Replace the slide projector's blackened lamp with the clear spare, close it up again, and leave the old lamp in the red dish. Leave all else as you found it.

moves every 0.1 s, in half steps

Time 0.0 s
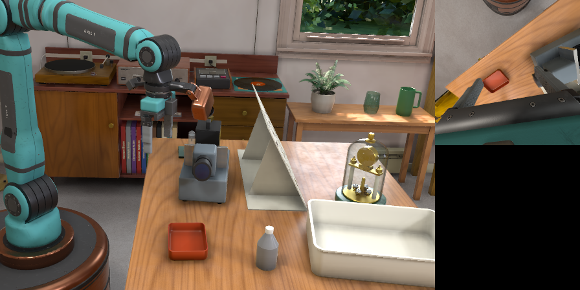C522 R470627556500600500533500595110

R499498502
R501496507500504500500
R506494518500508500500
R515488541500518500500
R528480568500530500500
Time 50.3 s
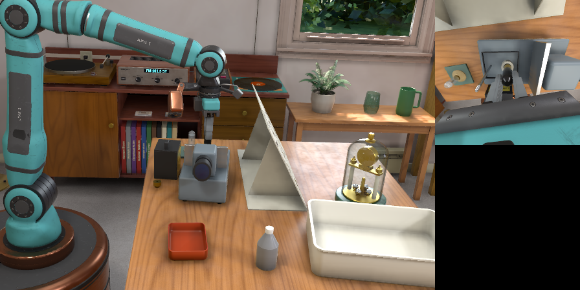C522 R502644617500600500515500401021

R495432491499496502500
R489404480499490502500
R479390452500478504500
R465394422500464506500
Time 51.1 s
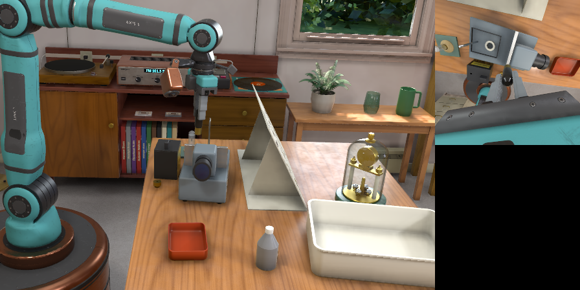C522 R494623597496600498546500411021

R444514344492428510500
R452522341490426509500
R466526338488426508500
R478528337486426507500
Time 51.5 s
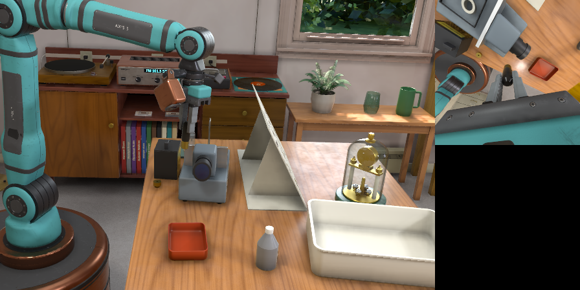C522 R487625574493599492575500434021

R494530335486426507500
R506534336487428505500
R516540338487430505500
R521550342488432503500
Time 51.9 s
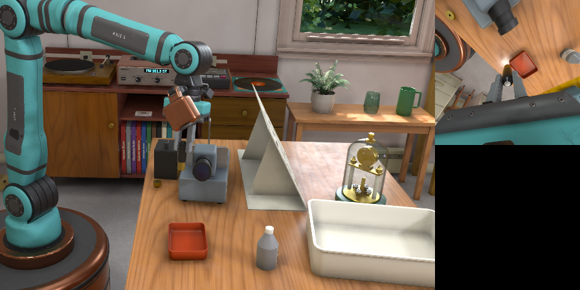C522 R487630550494599484594500466021

R522566351487434501500
R518584364487440501500
R515602391489452500500
R512612420492464499500
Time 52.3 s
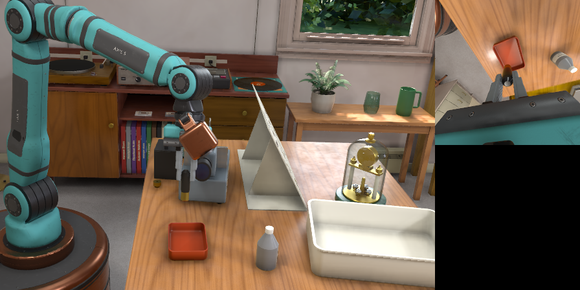C522 R490641528499597478600500498021

R508598451
R504578476496488498500
R499546491
hold
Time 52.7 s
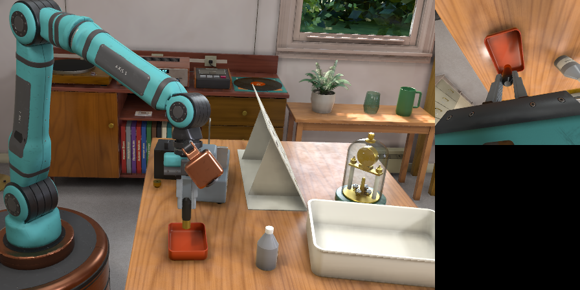C522 R491654522502597476600500507021

hold
hold
hold
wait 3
R500498504
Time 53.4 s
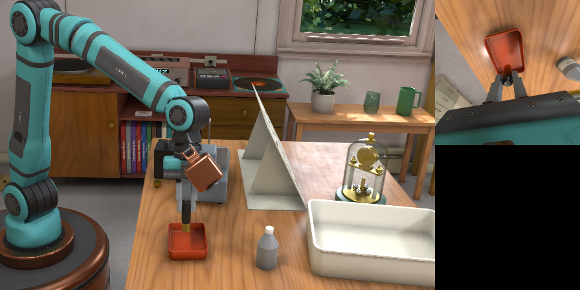C522 R491656522502597476600500507021

hold
hold
R500496504
hold
hold
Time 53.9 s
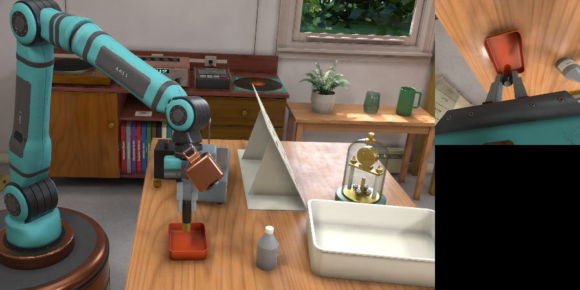C522 R491656523502597476600500507021

R500508494489500500508
R503522484478500500500
R504546471460500498500
R507560464448498495500
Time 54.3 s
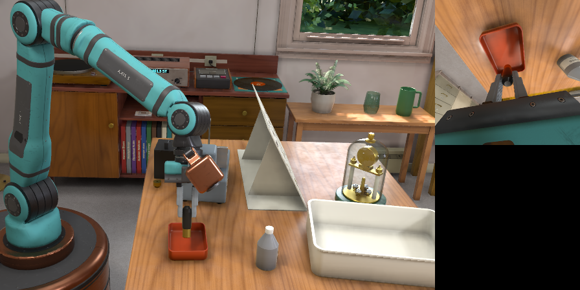C522 R491660520502594465600501507022

R508560471452498495500
R505552487
R503540508494498498500
R500534526513498499500
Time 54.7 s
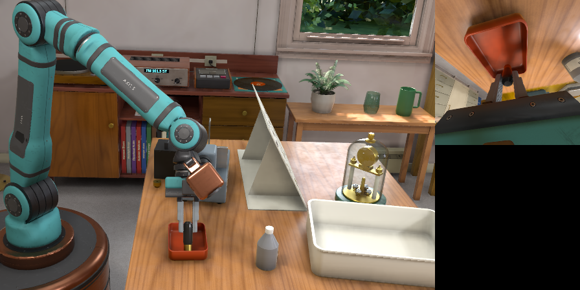C522 R492667517504586450600500508022

R496530535525498502500
R496534540533500503508
R496540535537500505500
R498544532538500503500
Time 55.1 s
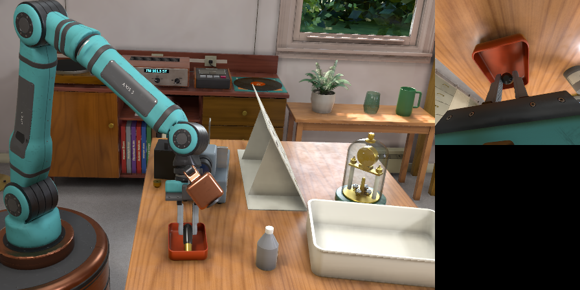C522 R492673523503593464600500508022

R496540524533500503500
R495536522530500502500
R496526514521500502500
hold
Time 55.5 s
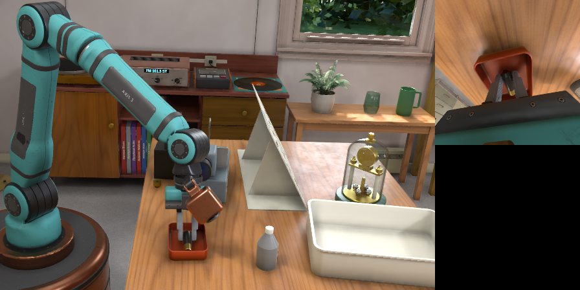C522 R492678525502597477600500508022

R498504504506500500500
hold
hold
hold
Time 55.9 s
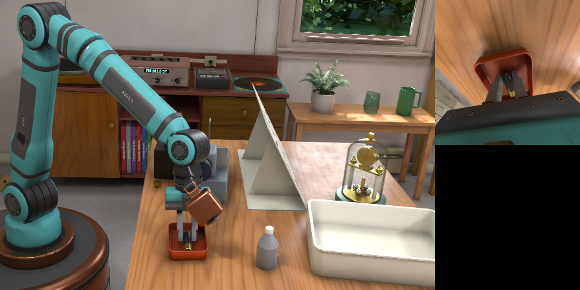C522 R492678526502598478600500508022

R499502502502500501513
hold
hold
hold
R498494504
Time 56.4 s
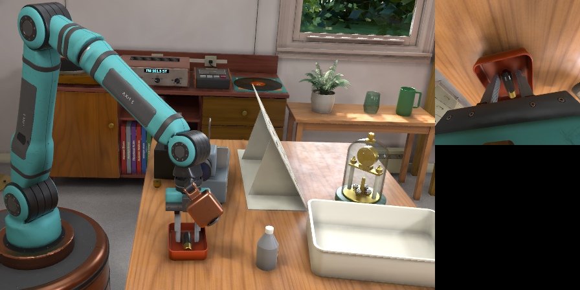C522 R492679526501598479600500508035

R498484504
R498468504
R498438504
R496410509501498498500
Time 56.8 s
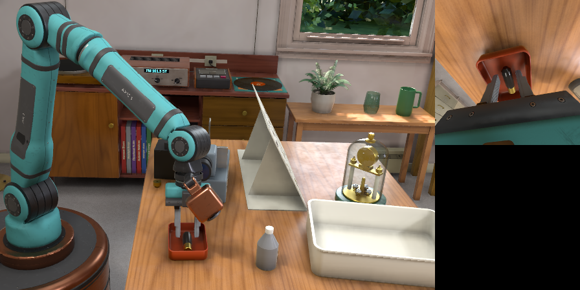C522 R492674526501598479600500508035

R491384522501494498500
R483372541501490498508
R473374569502484501500
R466388592504478502500
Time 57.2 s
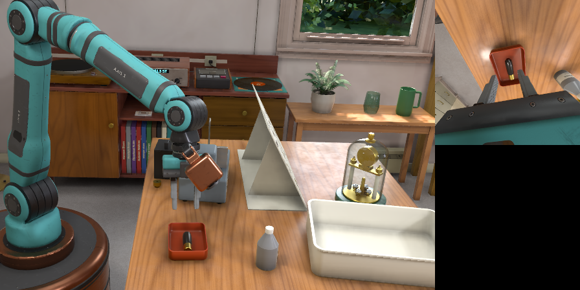C522 R489656532503598480599500514043

R458410615504474502500
R453430628506470502500
R449450637506468500500
R447464641507466503500
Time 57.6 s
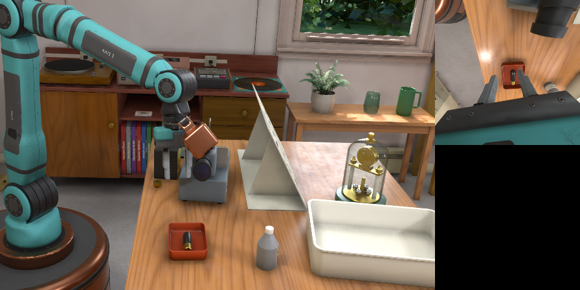C522 R483646551505598483596500529043

R444478643507466503500
R445488646507466503500
R446496649506464502500
R450502650507464503500
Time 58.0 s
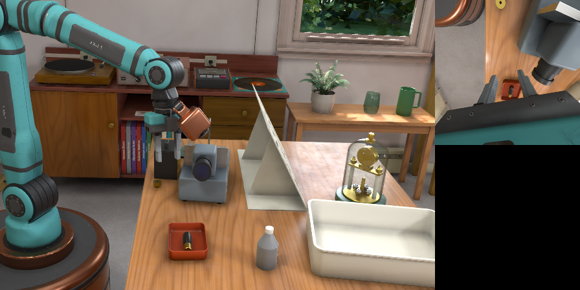C522 R475644572506599487589501546043

R460504652507464503500
R472506653507464503500
R485506654507464503500
R495506656507462503500
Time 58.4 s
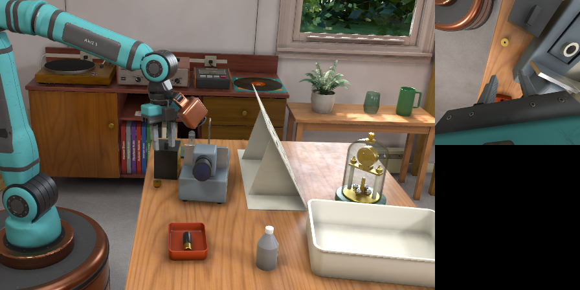C522 R471644595507599491579501561043

R506506656507462505500
R515506656507462505500
R523506655507464505500
R531506654507464505500
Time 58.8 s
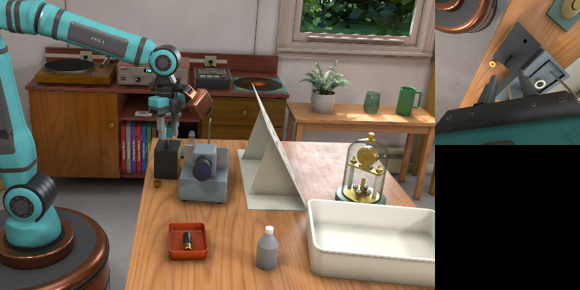C522 R473645618506600494565501576043

R537506654507464505500
R542506652507464505500
R545506651505464504500
R545508651504464506500
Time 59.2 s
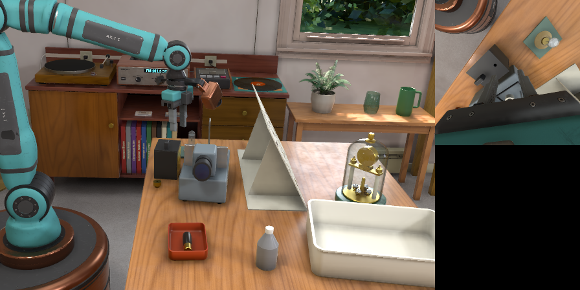C522 R479646640504600497550501587043

R545514649504466506500
R544520647504466506500
R540534632505470504500
R534544610505474504500
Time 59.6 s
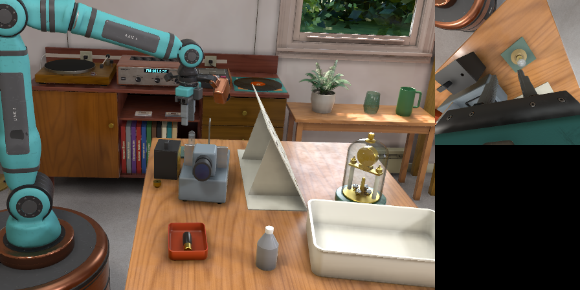C522 R485649659501600498536501593043

R523548575
R513544542
R505530519502496501500
R500516506
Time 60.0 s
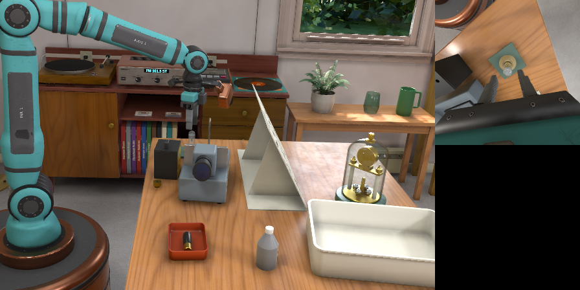C522 R488656669500600500529500596043

hold
hold
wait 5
R497498497
hold
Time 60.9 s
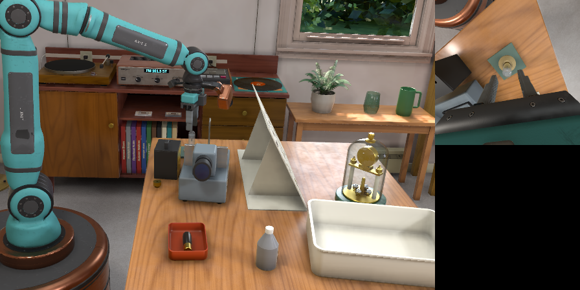C522 R488657669500600500529500596043

hold
R499508497
R499520497
R501536498
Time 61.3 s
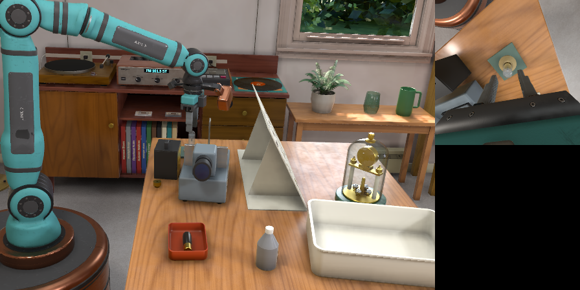C522 R488659668500600500529500596043

R502544496
R501542498
R499536497
R496522498
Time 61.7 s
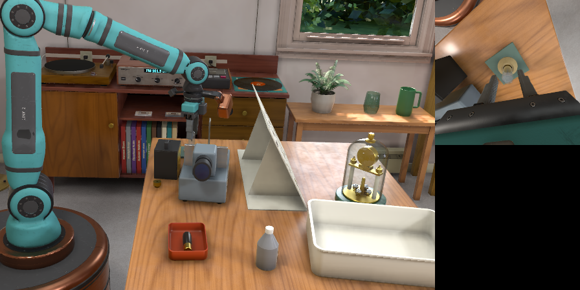C522 R488665668500600500529500596043

hold
R498502499
R498498499501500498471
R498498499
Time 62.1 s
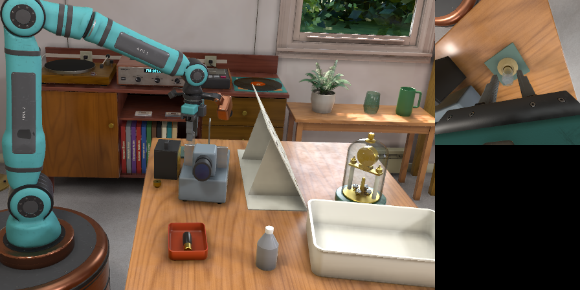C522 R488666668500600500529500596028

hold
R498498499500500500500
hold
hold
R498486499
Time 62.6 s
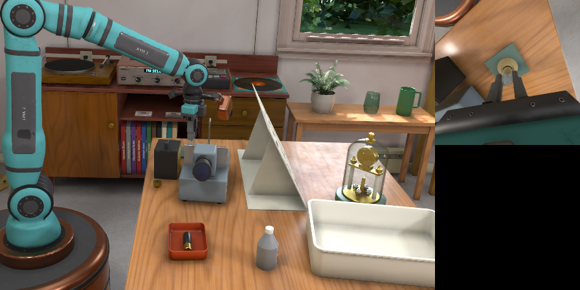C522 R488666668500600500529500596021

R497470497
R498442495500498500500
R496418490500494500500
R492398468500482500500
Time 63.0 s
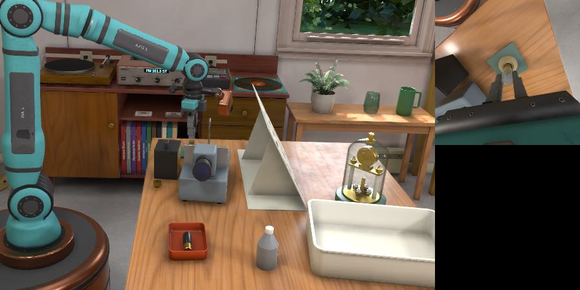C522 R488660668500600500528500596021

R487392443500468500500
R482400410500450500500
R480418383500436500500
R485438366500424500500
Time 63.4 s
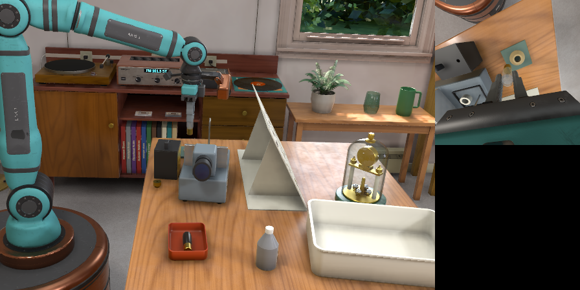C522 R486645657500600500507500600021

R495454357498418499500
R520464359498414499500
R545468363498412499500
R568472370498414499500
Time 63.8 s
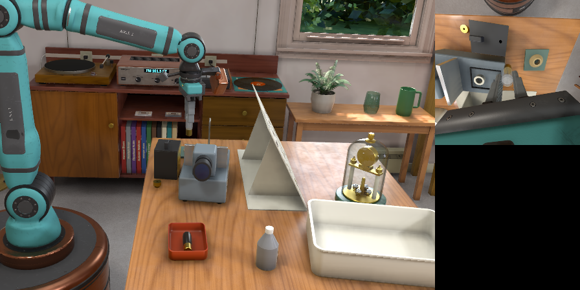C522 R488639636500600500465500594021

R581478380497418501500
R575490399497428501500
R562502420498442499500
R539516449500462500500
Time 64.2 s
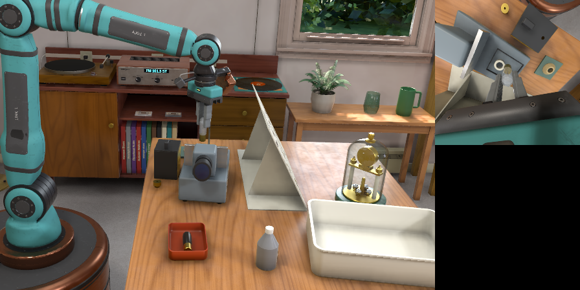C522 R499637620500600500431500573021

R521522472
R507520488
hold
hold
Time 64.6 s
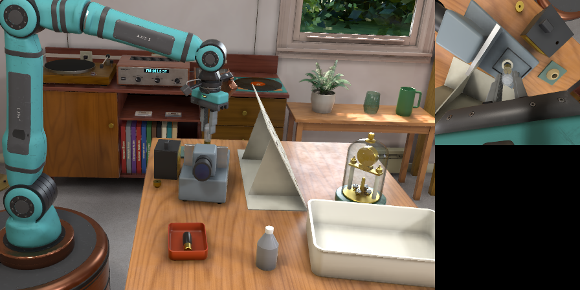C522 R502640616500600500425500566021

hold
hold
R499508502
R499518502
R499526502
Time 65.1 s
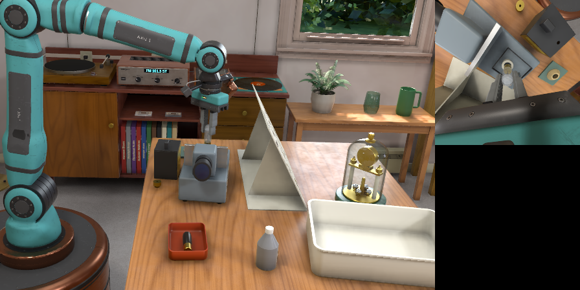C522 R502641617500600500425500566021

R500526500500498500500
R498526499500492500500
R498526499500484500500
R498526499500476500500
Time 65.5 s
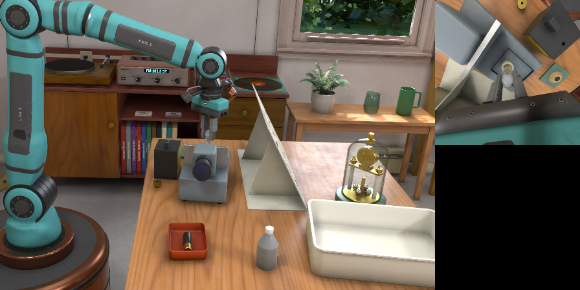C522 R502646617500600500423500564021

R498526499500470500500
R498528499500466500500
R498526499500462500500
R497520501500450500500
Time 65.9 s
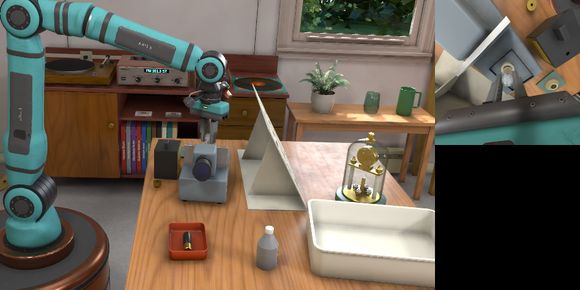C522 R502648617500600500414500551021

R497518501500438500500
R498520499499434502500
R498520499499438502500
R498520499499456502500
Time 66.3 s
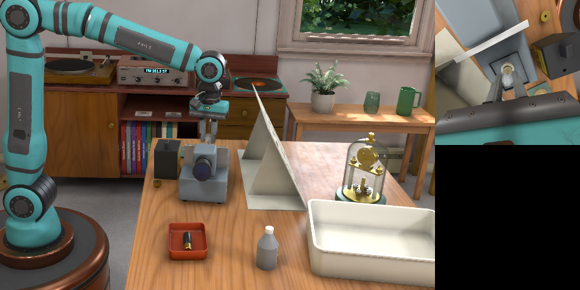C522 R502648617501600500403501523021

hold
hold
hold
hold
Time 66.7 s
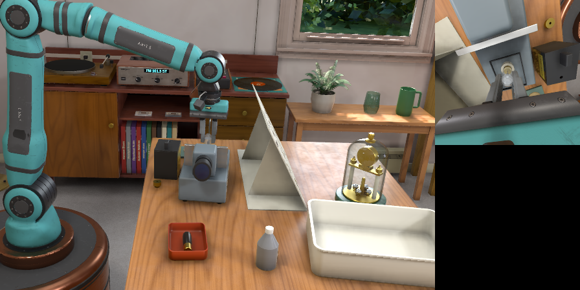C522 R502648617501600500401501512021

hold
R498508499
R498498499
R498496499
hold
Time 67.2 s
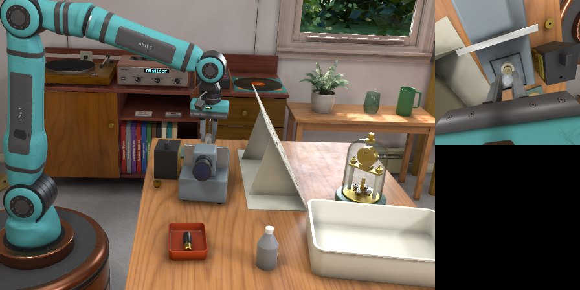C522 R502648617500600500401500512021

hold
hold
R498496499500500500511
hold
R498488499
